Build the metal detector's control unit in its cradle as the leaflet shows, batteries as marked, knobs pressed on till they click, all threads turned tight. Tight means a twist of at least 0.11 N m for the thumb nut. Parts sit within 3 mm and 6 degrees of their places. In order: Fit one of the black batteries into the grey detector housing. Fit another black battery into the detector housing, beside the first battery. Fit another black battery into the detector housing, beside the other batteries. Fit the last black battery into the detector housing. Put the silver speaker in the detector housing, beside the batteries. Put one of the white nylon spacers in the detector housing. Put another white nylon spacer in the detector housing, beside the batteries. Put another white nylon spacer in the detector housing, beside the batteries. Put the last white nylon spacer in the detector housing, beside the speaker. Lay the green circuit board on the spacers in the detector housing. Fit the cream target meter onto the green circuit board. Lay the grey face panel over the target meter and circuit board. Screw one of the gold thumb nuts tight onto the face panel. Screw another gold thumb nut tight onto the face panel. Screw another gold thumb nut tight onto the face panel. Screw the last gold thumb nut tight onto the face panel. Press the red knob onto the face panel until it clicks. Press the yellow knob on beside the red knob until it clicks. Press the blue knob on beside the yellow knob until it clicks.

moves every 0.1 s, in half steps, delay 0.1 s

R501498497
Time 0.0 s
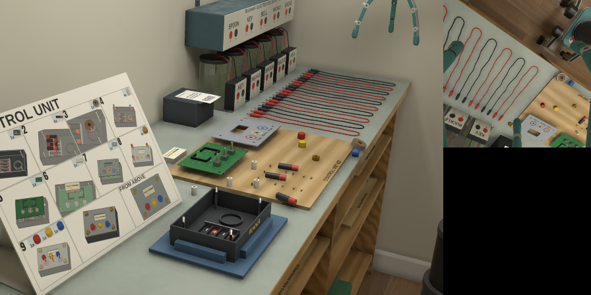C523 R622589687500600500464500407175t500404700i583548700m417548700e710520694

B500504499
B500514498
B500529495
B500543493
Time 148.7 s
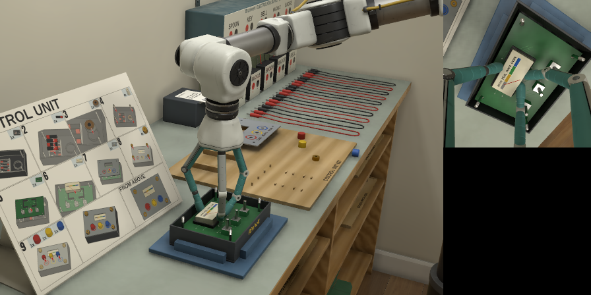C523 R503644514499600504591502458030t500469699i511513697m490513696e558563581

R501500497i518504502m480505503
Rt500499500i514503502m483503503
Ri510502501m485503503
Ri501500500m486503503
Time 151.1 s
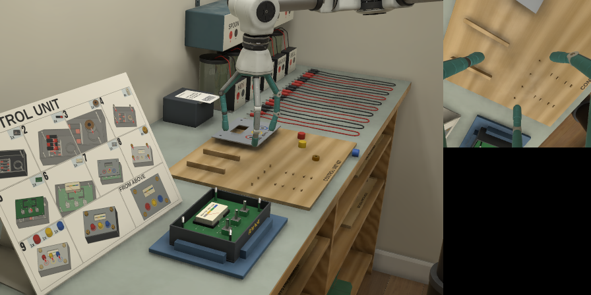C523 R524632597501600501591499458114t500436699i555532700m445532700e600553641

R545520665499500498500
R545524665
R541524649
R534520622500502500500
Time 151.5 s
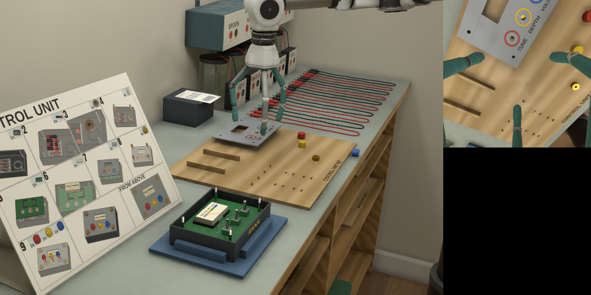C523 R530635624502600500591498458114t500436699i555532700m445532700e614553648

R523512582
R513504545500500500500
hold
R501498502
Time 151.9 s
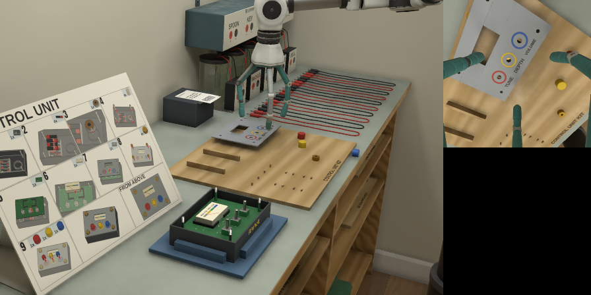C523 R535638641502600499590498457114t500436699i555532700m445532700e621552650

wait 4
R500496496
hold
hold
hold
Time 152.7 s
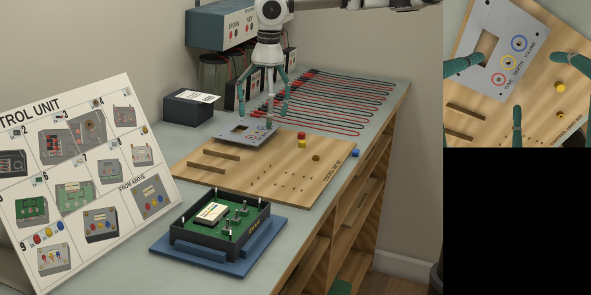C523 R535638641502600499591498458114t500436699i555532700m445532700e621552650

R501522497
R501546497
R501564497500502500500
R501562497
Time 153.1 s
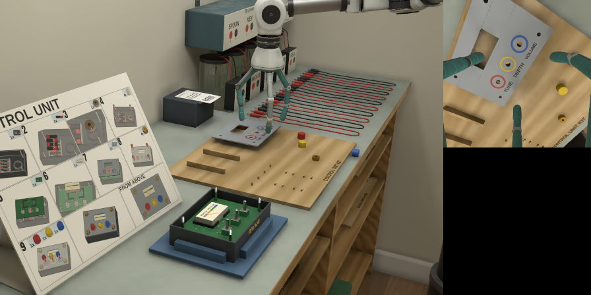C523 R535643642502600499591498458114t500436699i555532700m445532700e621554650

R501544497
hold
hold
Rt500503500i499499500m502499500
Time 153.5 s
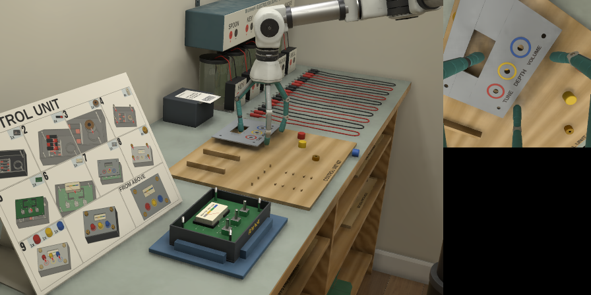C523 R535650642502600499590498457114t500436699i555532700m445532700e620557649

Rt500505500i497498500m504497500
R501498497t500505500
Rt500505500i496498500m504497500
Rt500505500i496498500m504498500
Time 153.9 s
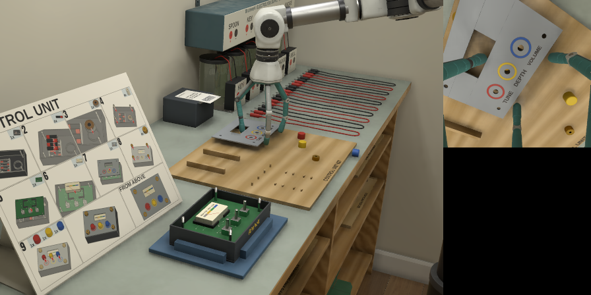C523 R535650642502600499590498457106t500441699i553530700m449529700e620557649

Rt500501500i496498500m504498500
Rt500499500i496498500m504498500
Ri496498500m504497500
Ri496498500m504497500
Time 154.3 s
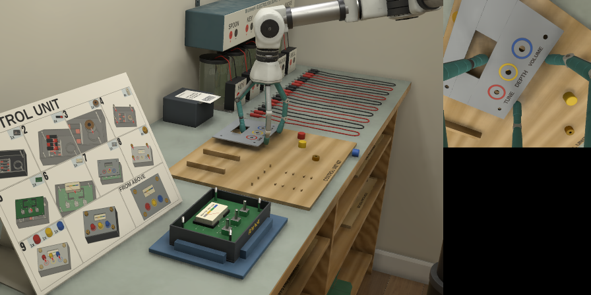C523 R535650641502600499590498457099t500443699i548528700m453528700e620557649

Ri496498500m504497500
Ri496497500m504497500
Ri496497500m500499500
Ri496497500m499500500
Ri496497500
hold
Ri496497499
Rt500502500i499498499m502499500
Rt500508500i493494499m509495499
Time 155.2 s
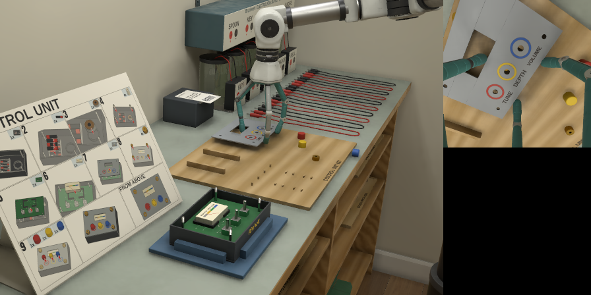C523 R535650642502600499590498457092t500441699i540525700m456526700e620557649

Rt500514499i487491498m515491498
Rt500517499i483488497m516489498
Rt500517499i488488498m510490499
Rt500515499i494488499m504489499
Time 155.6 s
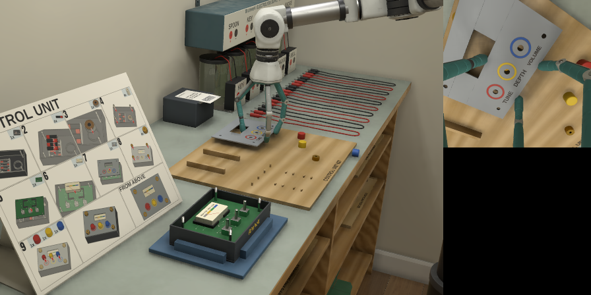C523 R535650642502600499590498457080t500443699i532524699m466524699e620557649

Ri498487499m501489499
Ri498486499m501488499
hold
Ri499487499m501488499
hold
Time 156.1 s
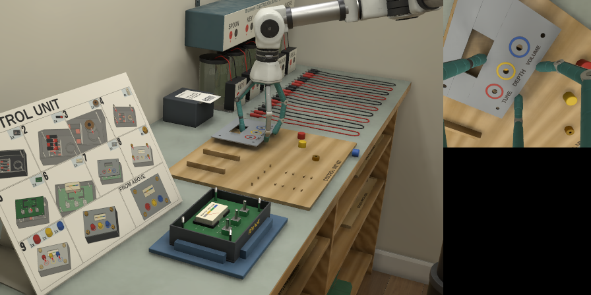C523 R535650642502600499590498457079t500441699i531521699m466522699e620557649

R501484493i500487499m500488499
R499458485
R495440453i501487499m499489499
R487436408
R484444365
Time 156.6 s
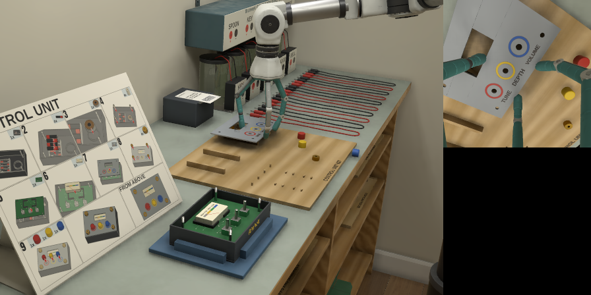C523 R534646640502600499590498457079t500440699i532521699m466521699e620556649

R478454339
R477464328e437500476
R478470326
R479474323
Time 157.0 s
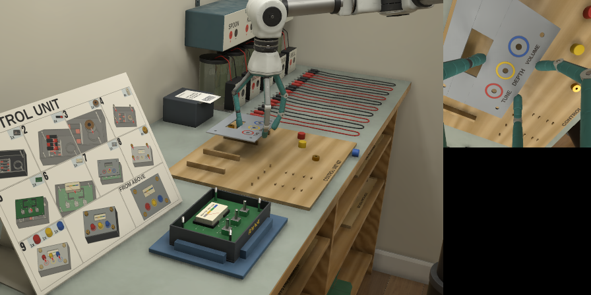C523 R531638617502600500590498457079t500440699i532520699m466521699e613555647

R480478322
R479480323
R479484323
R477486324
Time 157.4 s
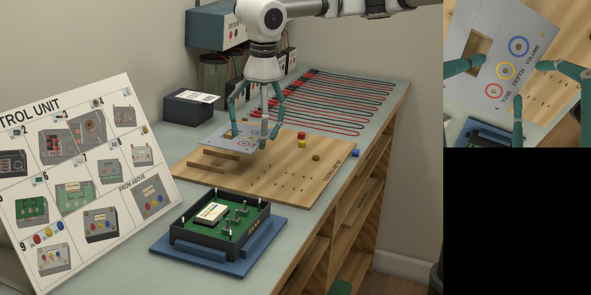C523 R527635589502600500590498457079t500440699i532520699m466521699e598557639

R479490323
R479492323
R479496323
R479498323
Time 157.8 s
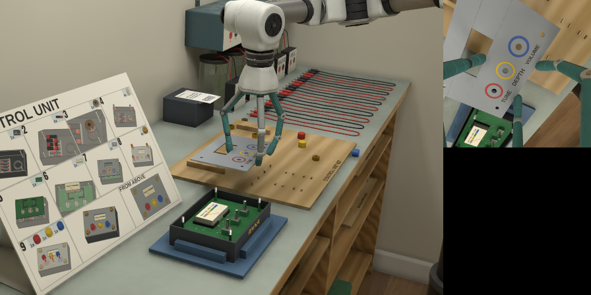C523 R523634560502600500590498457079t500440699i532520699m466521699e582559625

R479500323
R479502323
R479506325
R481508342499500503500
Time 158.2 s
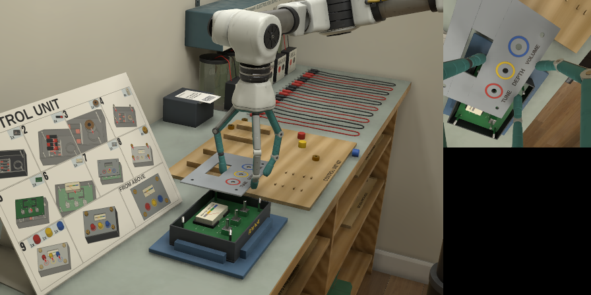C523 R520634532503600500590497457079t500440699i532520699m466521699e568562606

R485508371
R489506411
R496502451
hold
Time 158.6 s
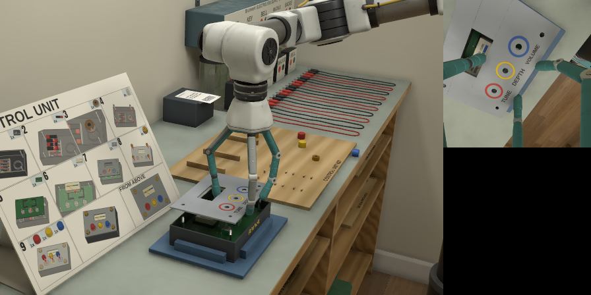C523 R517636510502600500590498457079t500440699i532520699m466521699e560563587

R501498493
hold
hold
hold
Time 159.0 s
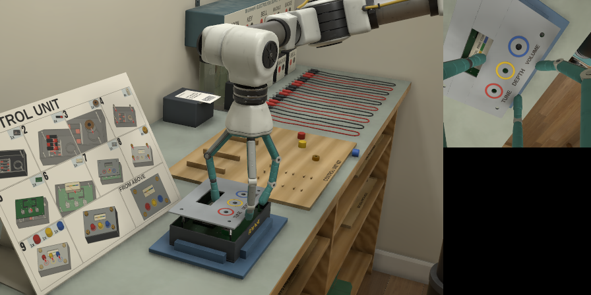C523 R516636507502600499590498457079t500440699i532520699m466521699e559563585

hold
R503498501
hold
hold
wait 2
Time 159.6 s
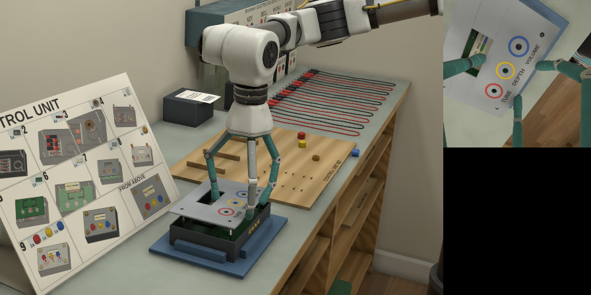C523 R516636508502600499590498457079t500440699i532520699m466521699e560563586

R503500496503500501500
R504504496
R504508496
R504510496503502501500
R503510496
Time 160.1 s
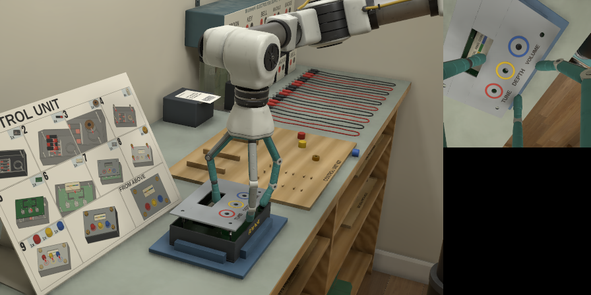C523 R517637508502600500590499457079t500440699i532520699m466521699e559563585

R503510496
R503510496501500502500
R503512496
R501512497
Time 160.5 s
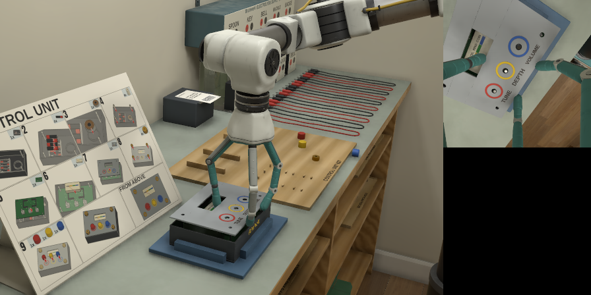C523 R517639508501600501590499456079t500440699i532520699m466521699e560564585

R501512497
R501512497
R501512497
R501508497
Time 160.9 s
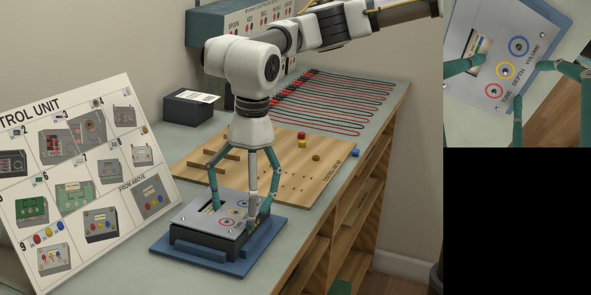C523 R517642508501600501590499456079t500440699i532520699m466521699e560565585

R501498497
hold
hold
Ri499488499m498489500
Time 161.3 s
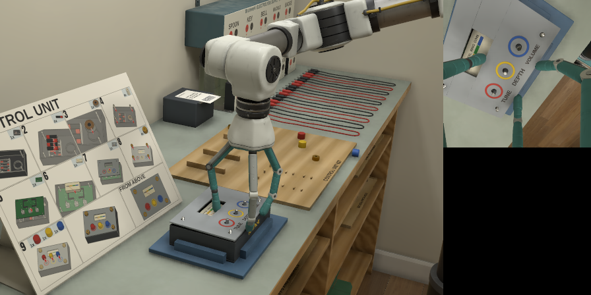C523 R517642507501600501590500456079t500440699i532520699m466521699e560566584

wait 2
Rt500515500i498493499m501494499
Rt500506500i500496499m499496499
Rt500499500i501500500m499500500
Ri502500500
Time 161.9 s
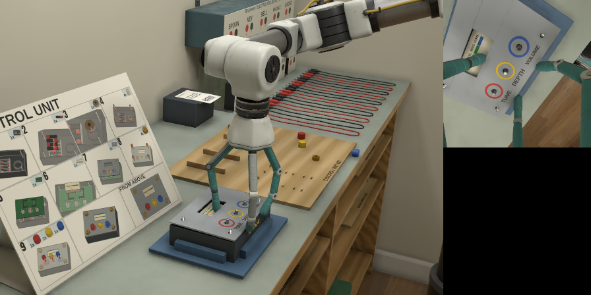C523 R517642507501600501590499456080t500440699i532521699m465522699e560566584

Rt500499500i502500500m498500500
Rt500498500i503501500m497501500
Rt500496500i505502500m495502500
Rt500494500i513506500m486507500
Rt500497500i515507500m487506500
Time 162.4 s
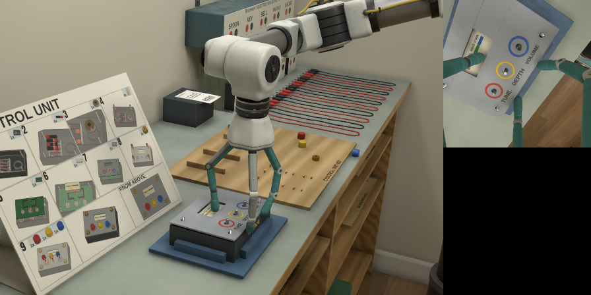C523 R517642507501600501590500456088t500436699i535523699m462524699e560566584

Rt500501501i511505501
Rt500504501
Rt500504500
Rt500504500
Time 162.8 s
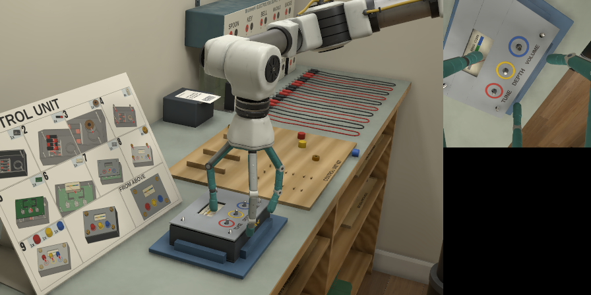C523 R517642507501600501590500456109t500434699i550530700m449529699e560565584

R502498499
R502496499
R503476501t500502500
R505454506t500502500i499499499m502499500
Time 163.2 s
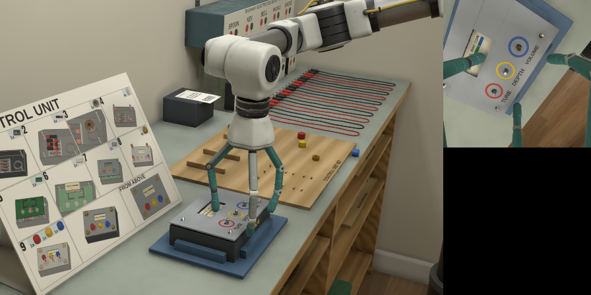C523 R517641508501600501590500456106t500438699i550530700m449529699e560565585

R521442538500496500500t500507500i494496500m507496500
R540444580500494500500t500512500i490494500m511494500
R558458621500492500500t500512500i489494500m511494500
R568472640499490498500t500512500i490494500m510494500
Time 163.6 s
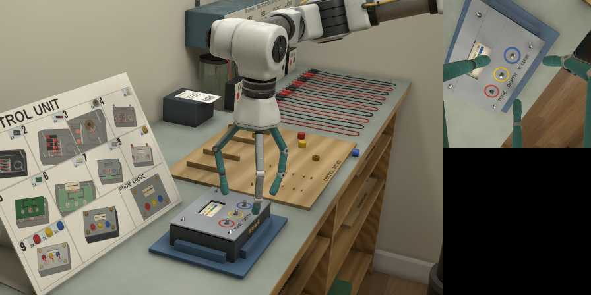C523 R520633515500600501591500458087t500449699i543525700m458525699e561562591

R574484648499488498500t500512500i490494500m510494500
R575490650501488497500t500512500i490494500m510494500
R577496649502490499500t500512500i490494500m510494500
R576500648502490499500t500512500i490494500m510494500
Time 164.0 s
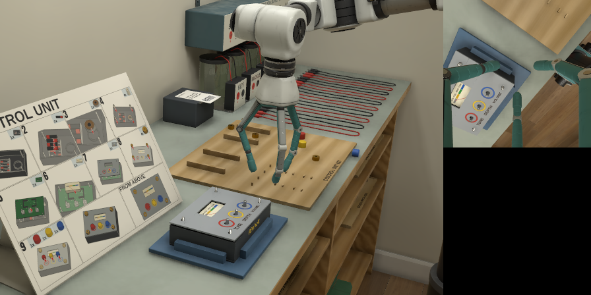C523 R533631542500600500594500465053t500466699i528516700m472516699e577560620

R575504646502490499500t500512500i490494500m510494500
R573508647502488499500t500503499i496498499m503498499
R573512647501488497500t500501500i499500500m500500501
R573516647499488498500t500501500i499499500m501500500
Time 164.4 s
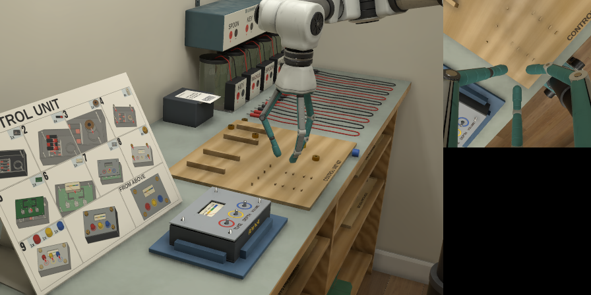C523 R544632564500600500595500470034t500475699i520512699m480512699e591558634

R573520647500490500500t500507499i492495498m508495498
R573522647500490500500t500500501i500499500m501499500
R572526645502490499500t500501500i499499500m501499500
R571528641502490499500i502502501m498501501
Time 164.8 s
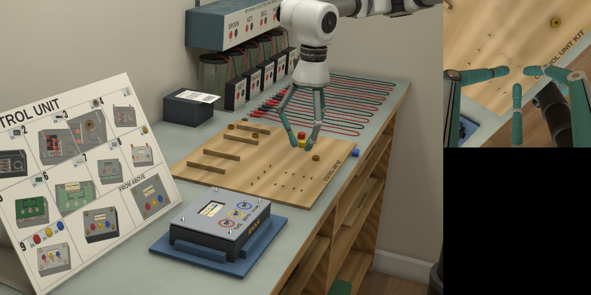C523 R555635588500600500597500475028t500478699i517510699m483510699e616555648

R561526622502492499500t500501500
R548520597500492500500
R532512560
hold
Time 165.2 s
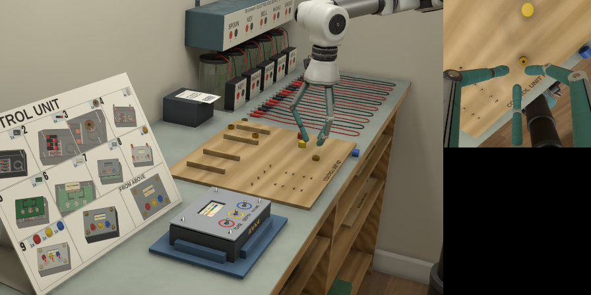C523 R565640607500600500598499480028t500479699i518511699m482510699e637552653

hold
hold
hold
R501524497e500500500
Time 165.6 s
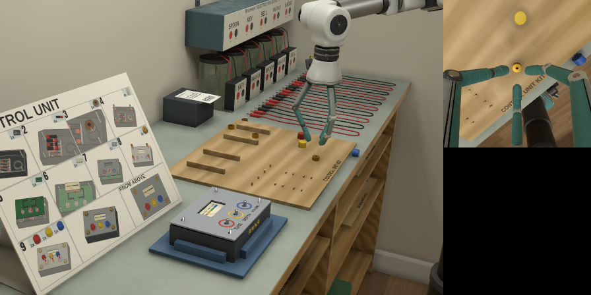C523 R566640610501600500598499481028t500479699i518511699m482510699e641551654

R500548496
R501564497
R501562497
R503544496501500502500
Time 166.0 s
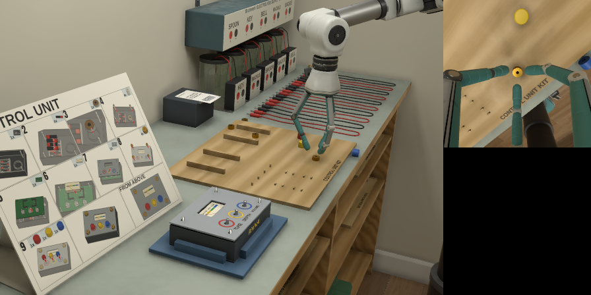C523 R566648610501600500598499481028t500479699i518511699m482510699e640552654

hold
hold
Rt500503500i499499500m502499500
Rt500505500i497498500m504498500
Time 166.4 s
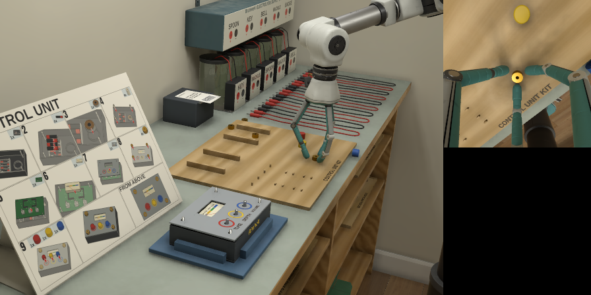C523 R566652610500600500598500481028t500479699i517511699m482510699e639555653

Rt500505500
Rt500505500i497498500m503498500
Rt500505500i497498500m503498500
Rt500505500i497498500m503498500
